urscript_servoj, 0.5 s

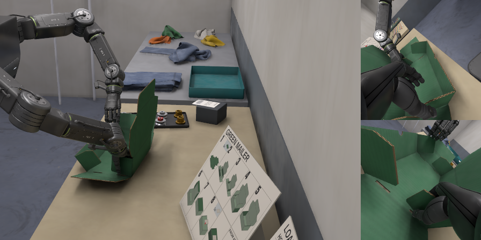R joints 62 40 -95 75 110 -38 -62, 521 -140 19, 1 0 -100, 21 98 1, 0, tips 15 34 104, 16 44 105, 4 43 104, -10 42 102, -22 40 91. L joints 97 39 -132 97 -42 29 106, 461 115 105, 0 -1 -100, 4 100 -1, 52, tips 12 -1 105, 18 -65 105, 3 -67 105, -10 -67 102, -24 -72 92. Torso joints 791. Base. Camera 677 -1642 787, 4 93 -36, 100 -3 2
servoj([1.0904, 0.6932, -1.6502, 1.3174, 1.9158, -0.6610, -1.0779]) # right
rq_move(255) # right
set_thumb([0.015, 0.034, 0.104]) # right
set_index([0.016, 0.044, 0.105]) # right
set_middle([0.004, 0.043, 0.104]) # right
set_ring([-0.010, 0.042, 0.102]) # right
set_little([-0.022, 0.040, 0.091]) # right
servoj([1.6856, 0.6833, -2.3008, 1.7004, -0.7282, 0.5005, 1.8465]) # left
rq_move(91) # left
set_thumb([0.012, -0.001, 0.105]) # left
set_index([0.018, -0.065, 0.105]) # left
set_middle([0.003, -0.067, 0.105]) # left
set_ring([-0.010, -0.067, 0.102]) # left
set_little([-0.024, -0.072, 0.092]) # left
set_torso([0.791])
set_base([0.000, 0.000, 0.0000])

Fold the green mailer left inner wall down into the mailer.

servoj([1.0976, 0.6863, -1.6720, 1.3050, 1.9415, -0.6515, -1.0912]) # right
set_thumb([0.017, 0.053, 0.096]) # right
set_index([0.016, 0.032, 0.101]) # right
set_middle([0.004, 0.040, 0.102]) # right
set_ring([-0.009, 0.039, 0.101]) # right
set_little([-0.026, 0.040, 0.091]) # right
servoj([1.5865, 0.6992, -2.2656, 1.6519, -0.7669, 0.5028, 1.8054]) # left
rq_move(190) # left
set_thumb([0.013, -0.021, 0.103]) # left
set_index([0.017, -0.058, 0.104]) # left
set_middle([0.003, -0.060, 0.105]) # left
set_ring([-0.010, -0.064, 0.102]) # left
set_little([-0.024, -0.066, 0.092]) # left
set_base([0.000, 0.000, 0.0003])
